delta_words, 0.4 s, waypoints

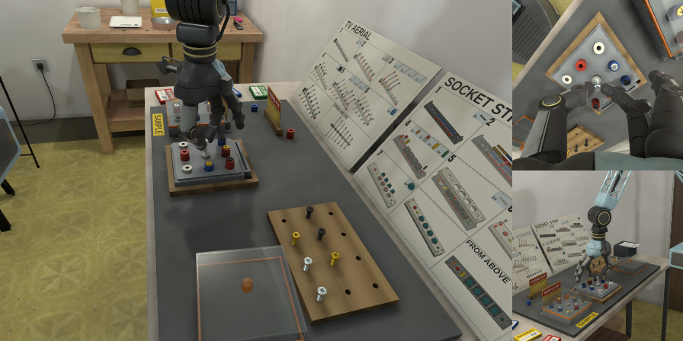R -83 381 597, 2 100 5, 50 -5 87, 9, tips 0 -17 176, 30 95 176, 0 15 178, -30 95 176. Camera 483, 5 61 79, 100 -7 0

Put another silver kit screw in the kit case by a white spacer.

R down 10 close 9t500508497i500500500m500488495r500500499
